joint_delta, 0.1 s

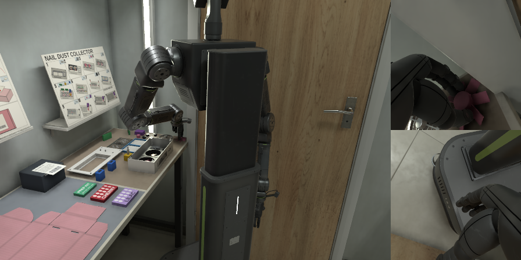R joints 2 22 -120 38 -30 -18 27, 0 -291 474, 29 -49 -82, -41 71 -57, 81, tips 13 -10 103, 18 89 104, 3 90 105, -11 90 102, -24 88 86. L joints 36 13 -74 84 15 -53 40, 462 -69 778, 0 -1 -100, -82 57 -1, 28, tips 13 -19 105, 19 -59 105, 6 -59 106, -9 -34 56, -18 -33 50. Torso joints 791. Base. Camera -882 588 1400, 81 -46 -36, -48 -88 2

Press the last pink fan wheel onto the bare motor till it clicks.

R501500499500501500499500t500500500 L498498500494498504500499t501501500i500500500m500500500r500500499l499500499
